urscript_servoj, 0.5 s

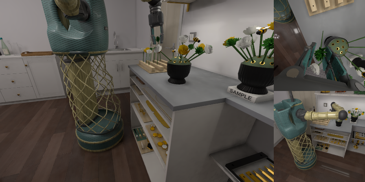R joints 103 59 77 120 86 84 -25, 667 -266 1125, 15 -5 -99, 99 -6 15, 31. Torso joints 786. Base. Camera 733 -1091 1146, -22 89 -40, 97 23 -1
servoj([1.7905, 1.0324, 1.3506, 2.0951, 1.4960, 1.4607, -0.4425])
rq_move(184)
set_torso([0.786])
set_base([0.000, 0.000, 0.0000])

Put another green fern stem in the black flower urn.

servoj([1.7794, 1.2521, 1.3772, 1.9643, 1.6501, 1.2725, -0.5714])
rq_move(187)
set_base([0.000, 0.000, -0.0004])
